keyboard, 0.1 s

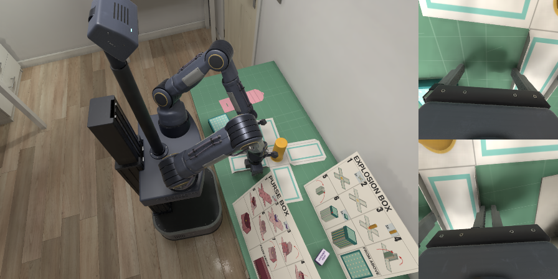R 144 1140 518, 1 100 -6, 17 -6 -98, 13. L 114 1137 696, -1 100 5, 17 5 -98, 109. Base. Camera 1154, -5 85 53, 100 6 0

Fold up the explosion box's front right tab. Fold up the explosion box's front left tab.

R> a2 w9 L> a1 r1 w10
